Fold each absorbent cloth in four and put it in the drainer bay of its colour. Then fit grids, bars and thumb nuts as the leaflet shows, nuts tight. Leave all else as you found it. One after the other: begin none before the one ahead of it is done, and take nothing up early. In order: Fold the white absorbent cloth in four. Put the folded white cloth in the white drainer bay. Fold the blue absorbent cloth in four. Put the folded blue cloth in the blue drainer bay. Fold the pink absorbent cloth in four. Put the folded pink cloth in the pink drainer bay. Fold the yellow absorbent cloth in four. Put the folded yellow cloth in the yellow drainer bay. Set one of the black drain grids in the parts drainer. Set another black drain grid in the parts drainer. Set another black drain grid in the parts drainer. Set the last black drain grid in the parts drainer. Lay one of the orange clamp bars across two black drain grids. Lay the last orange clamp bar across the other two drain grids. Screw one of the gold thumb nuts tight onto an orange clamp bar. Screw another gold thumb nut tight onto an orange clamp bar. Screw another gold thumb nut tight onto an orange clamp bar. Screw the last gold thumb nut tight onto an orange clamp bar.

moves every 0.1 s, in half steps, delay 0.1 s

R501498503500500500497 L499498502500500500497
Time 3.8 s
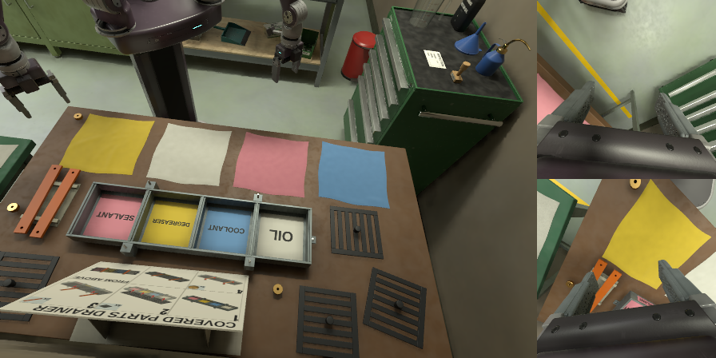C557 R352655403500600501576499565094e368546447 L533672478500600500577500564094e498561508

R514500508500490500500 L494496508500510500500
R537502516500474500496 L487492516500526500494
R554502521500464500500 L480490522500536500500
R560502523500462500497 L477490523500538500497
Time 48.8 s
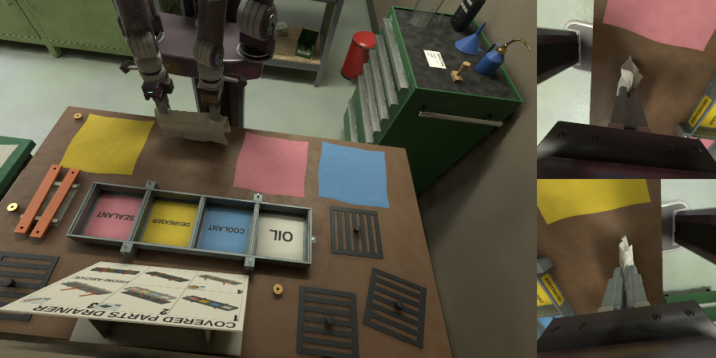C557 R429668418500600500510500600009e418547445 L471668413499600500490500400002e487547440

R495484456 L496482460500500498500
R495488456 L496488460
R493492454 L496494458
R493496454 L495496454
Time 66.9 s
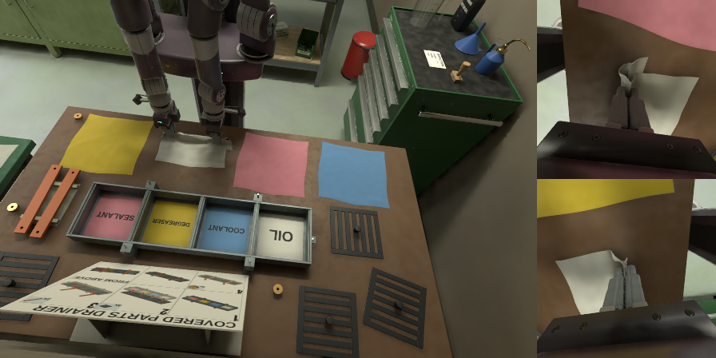C557 R428697420500600500509500600006e426569425 L470697414499600500490500400007e475569422

R500462502 L500462500
R500458502 L500460502
R500458502 L500458504
R500458502 L500460502
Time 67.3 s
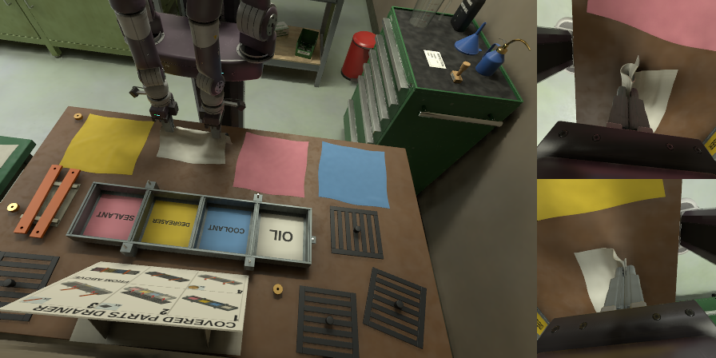C557 R428689420500600499510501600004e424561429 L470689414500600500490500400005e476561424

R498460502 L500460502500500500500
R498460502 L500460502
R500460504 L500458504
R501460506 L500460504
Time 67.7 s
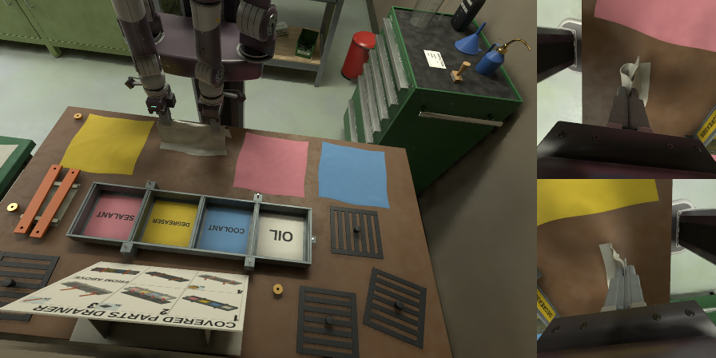C557 R428681420500600500510500600004e422554435 L470681414500600499490499400005e479554430

R501462506 L501462506
R501466506 L501466508
R501470506 L501472508
R501476510 L501478510
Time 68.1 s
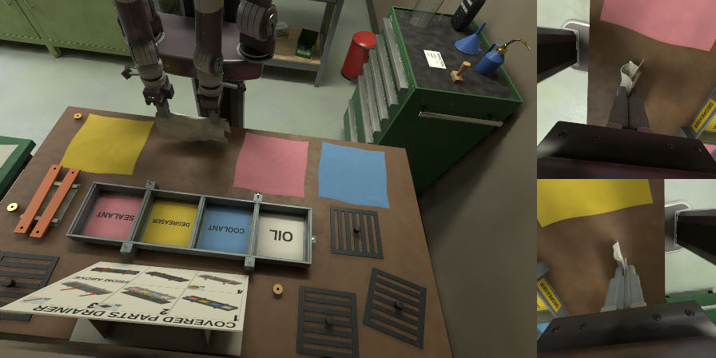C557 R428673421500600499510501600004e420548442 L470673415500600499491499400005e483548435

R501482512 L501482512
R502484516 L504484518
R502486520 L504486522
R502490522 L503490524
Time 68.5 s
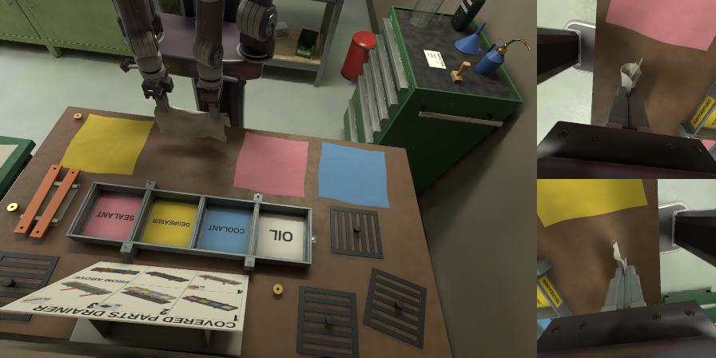C557 R428669424500600499510501600004e419546446 L471669418500600499490499400005e484546440

R502494522 L503494524
R501496514 L502496518
hold
R500500502
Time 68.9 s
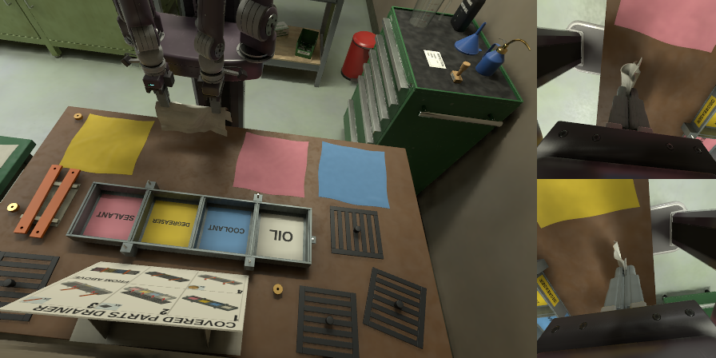C557 R428668427500600499510501600004e419545449 L471668422500600499490499400005e485545442

hold
hold
hold
hold
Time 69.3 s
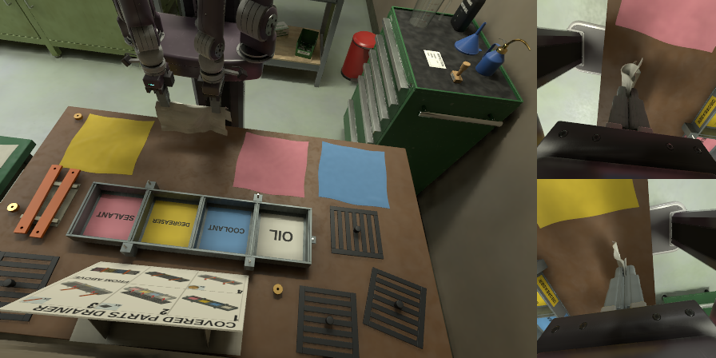C557 R428668427500600500510500600004e419545449 L471668422500600500490500400005e485545442

hold
hold
hold
hold
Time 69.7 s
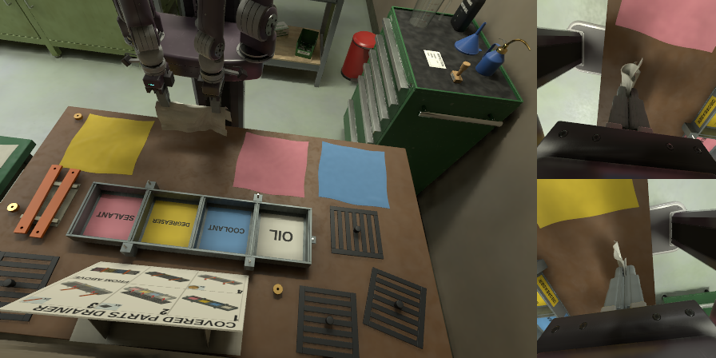C557 R428668427500600500510500600004e419545449 L471668422500600500490499400005e485545442

hold
hold
hold
hold
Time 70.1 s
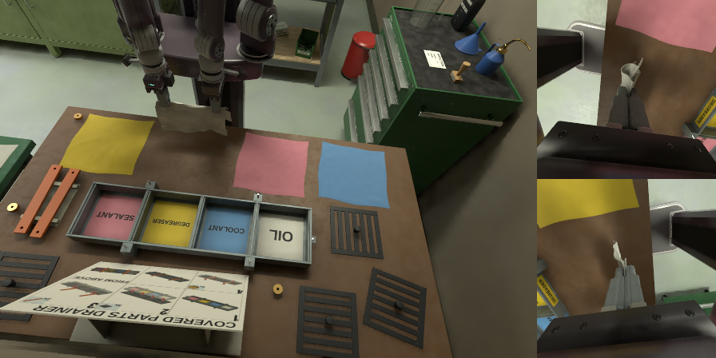C557 R428668427500600500510500600004e419545449 L471668422500600500490499400005e485545442

hold
R500510498 L500510498
R499522494 L500522496
R499526488 L499526492
R498524482 L499524486
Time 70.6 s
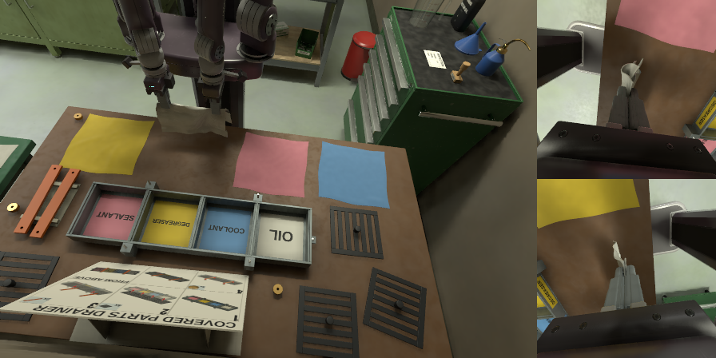C557 R428671426500600500509500600004e421547444 L471671421500600500490500400006e483547438

R497520476 L498520480
R497518470 L497518472
R494518466 L496518464
R494516462 L496518460
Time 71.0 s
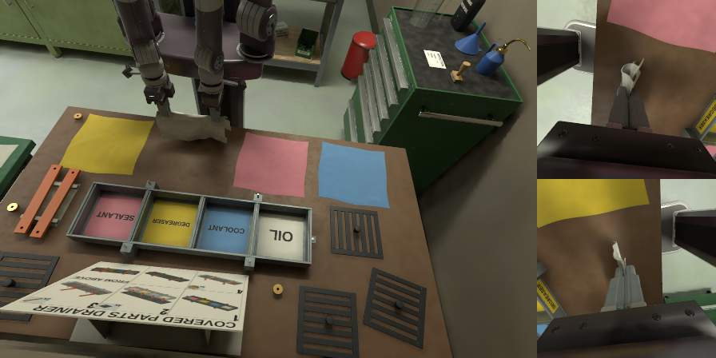C557 R428676421500600500509500600004e421552437 L471676416500600500490500400006e481551432

R496516458 L496516458
R495516456 L495516456
R496518458 L496518458
R496518462 L496518462
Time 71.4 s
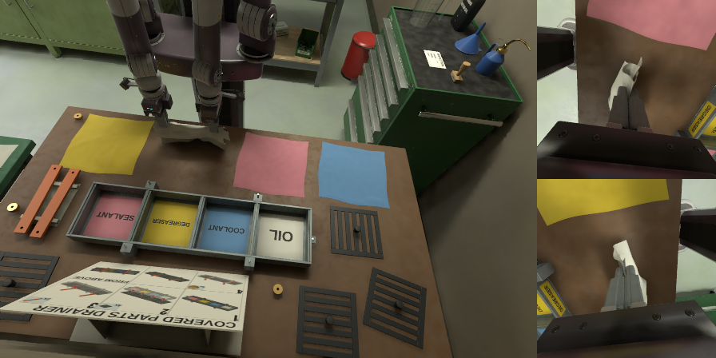C557 R427680412500600500509500600004e421556431 L470680407500600500490500400006e480556425

R496520466 L496518466
R497520470 L497520470
R497520472 L497522472
R497522474 L497522474
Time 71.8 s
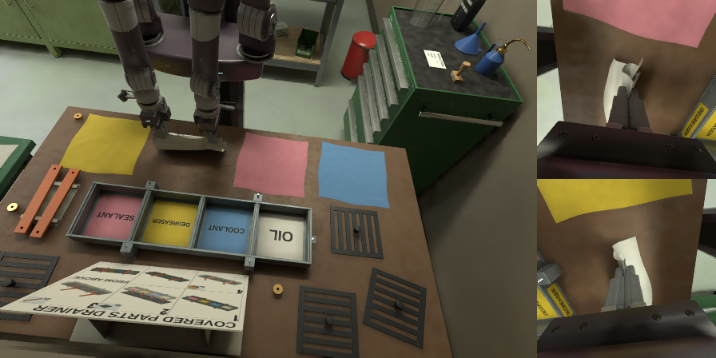C557 R426684404500600500510500600004e421561425 L469684400500600500490500400006e479561419

R497522476 L497520476
R496522476 L497522476
R496522476 L497522476
R498522478 L497522476
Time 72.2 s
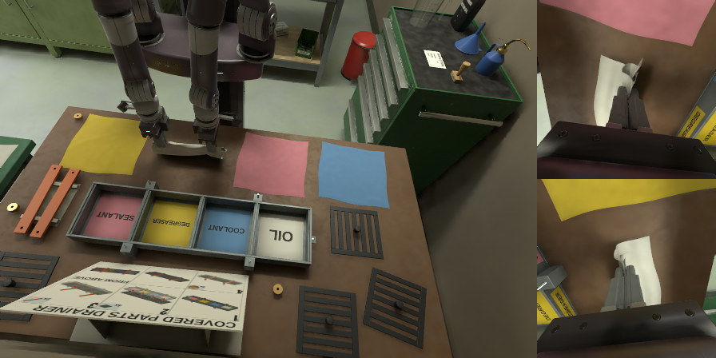C557 R426689399500600500510500600004e420566420 L468690394500600500490500400006e478566415

R498522478 L498522478
R498522478 L498522478
R498522478 L498520478
R498520480 L498520480
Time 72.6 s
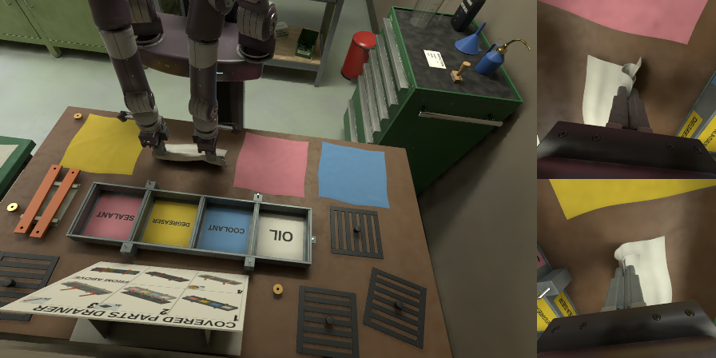C557 R425695394500600500510500600004e420571416 L468695389500600500490500400006e477571411

R498520480 L498520480
R498518480 L498520480
R498516482 L498516482
R499512486500500500515 L499512486500500500514
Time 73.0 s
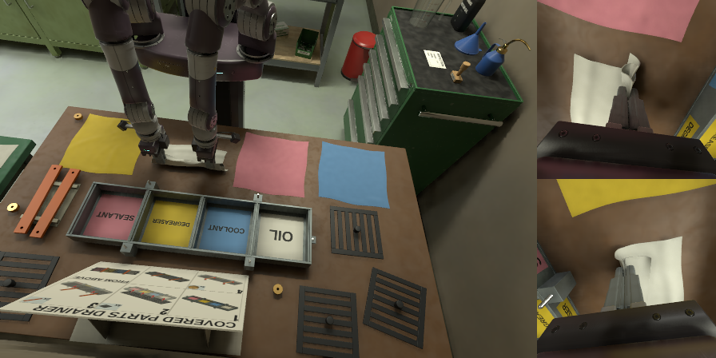C557 R425699389500600500510500600004e420576412 L468699384500600500490500400006e477576407

R499506490500500500507 L499506490500500500506
R499502494500500500514 L499502494498500500511
R500500496 L498500496
R500500498498500500514 L498500498500500500506
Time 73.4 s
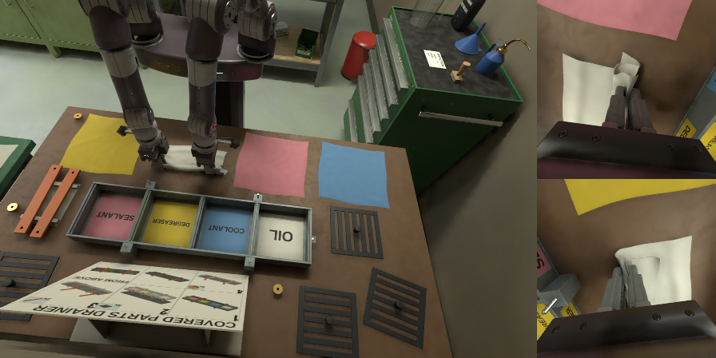C557 R425701387500600500509500600022e420578411 L467701382500600500490500400023e477577406

R499498494 L499498492
R499498488 L501498488
R498498484 L498498484
R498496482500500500505 L498496482500500500505
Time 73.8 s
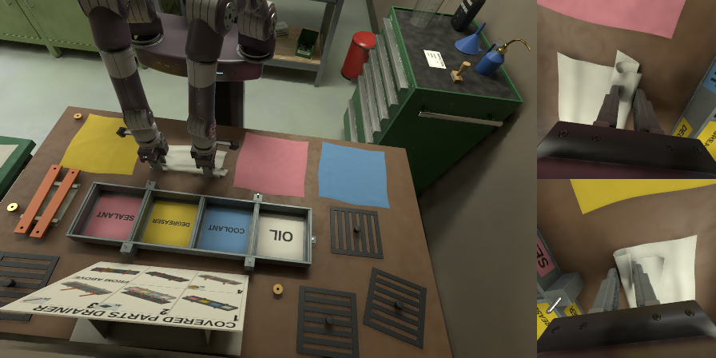C557 R424701385500600500509500600025e419578411 L467701380500600500490500400025e477578405

R498494484 L499494486
R497494490 L499494490
R500486498 L500486498
R500476504500500500504 L500476504498500500504
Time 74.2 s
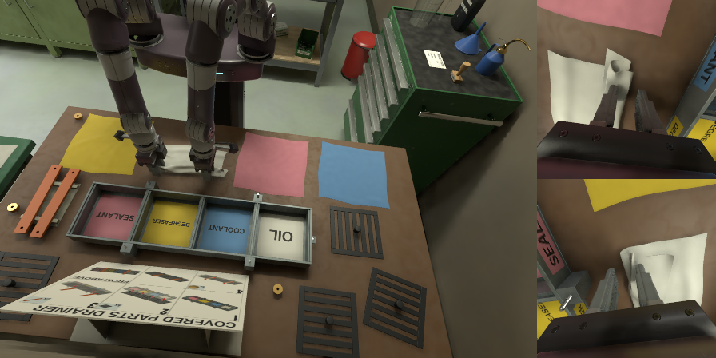C557 R424700381500600500509500600030e419578410 L467700377500600500490500400030e477578405

R501470508 L501470508
R501470510 L501472510
R502478516 L502480516
R503490524 L504490524
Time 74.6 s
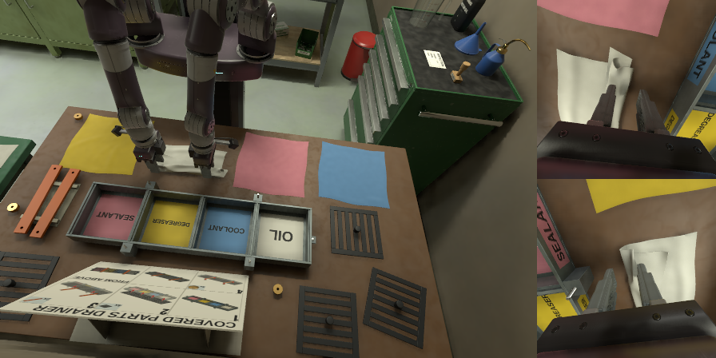C557 R424694383500600500509500600034e419573413 L467694378500600499490499400034e478573408

R504494534 L504494534
R505496548 L505494548
R508496557 L506494560
R509498567 L507496568
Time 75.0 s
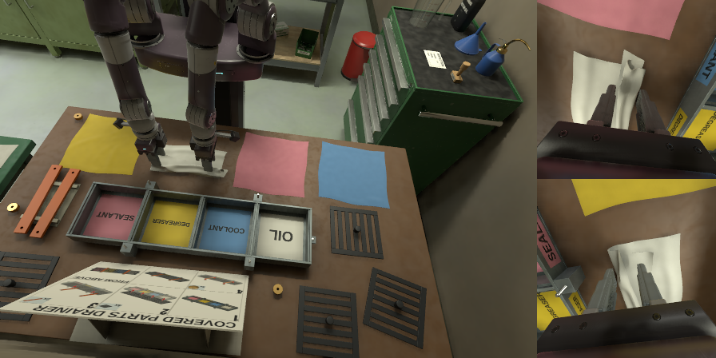C557 R425693391500600500510500600034e420570417 L468693386500600499490499400034e478570412

R508498578 L510498575
R508498578 L508500576
R505498550 L505500552
R502500520
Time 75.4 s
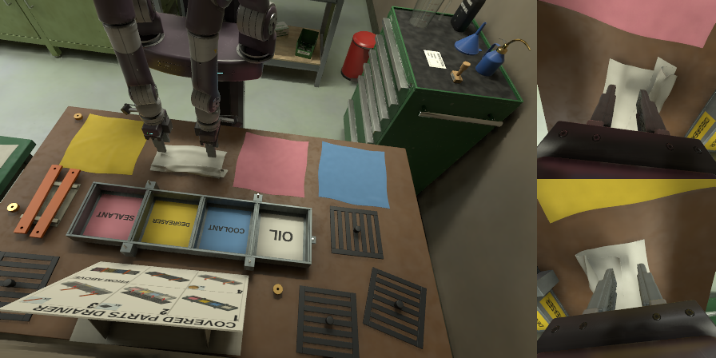C557 R426693406500600500509500600034e422567421 L469693401500600499490499400034e476567416

hold
hold
hold
hold
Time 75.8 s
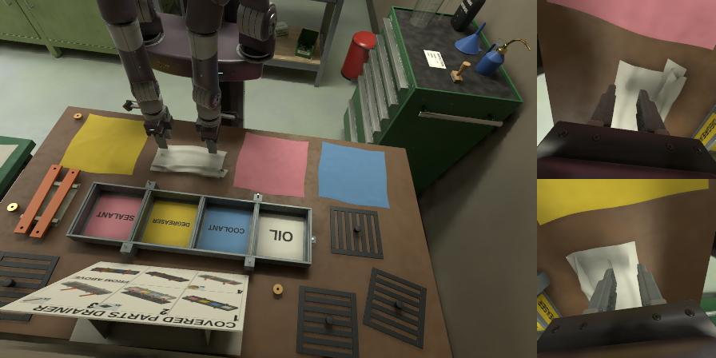C557 R426693406500600500509500600034e422567421 L469693401500600499490499400034e476567416

L500496504
hold
hold
hold
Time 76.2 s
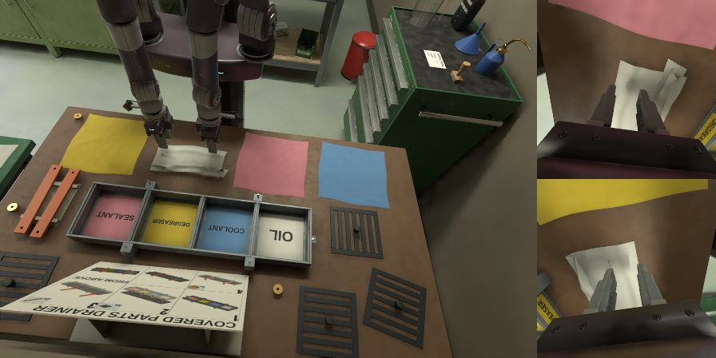C557 R426693406500600500509500600034e422567421 L469693402500600499490499400034e476567417

R500512502 L502514502
R498526504 L504528504500500500505
R496532504 L504534504
R496530502 L502532502500500500497
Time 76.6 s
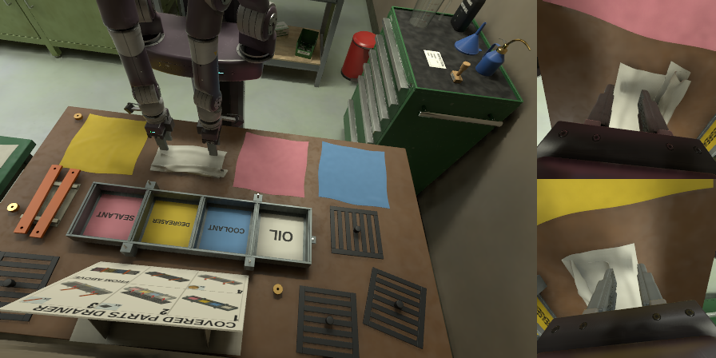C557 R426698406500600500509500600034e423571419 L470698402500600500490500400039e475571414

R498524504 L502526502
R500518504 L500518502
R500516502 L500514502
R500514502 L500512502
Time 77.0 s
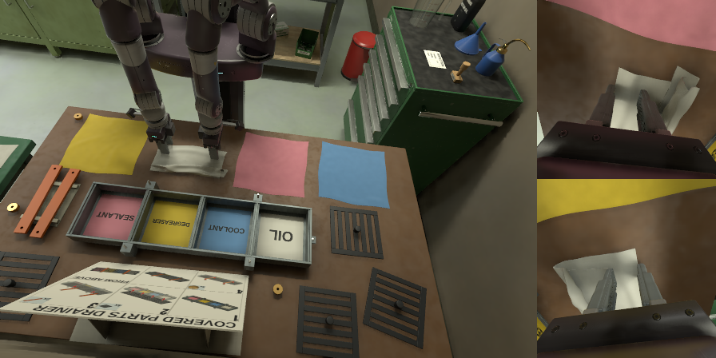C557 R426702407500600500509500600034e423576416 L470703402500600500490500400036e474575412

R500508502e499508494 L500508502e504510502
L500504502
hold
hold
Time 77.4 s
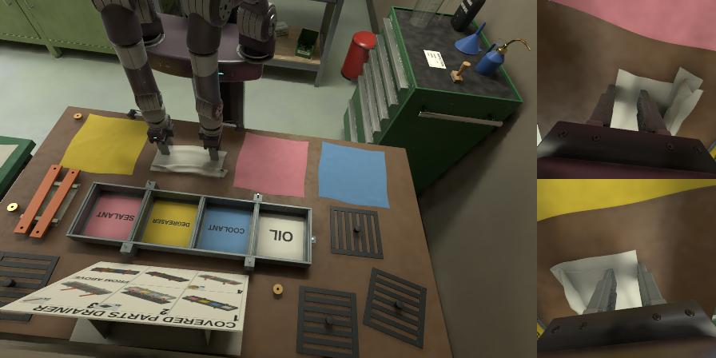C557 R426703407500600500510500600034e423576416 L470703402500600500490500400036e475576412

R500504502500500500491 L500502502500500500492
hold
hold
hold
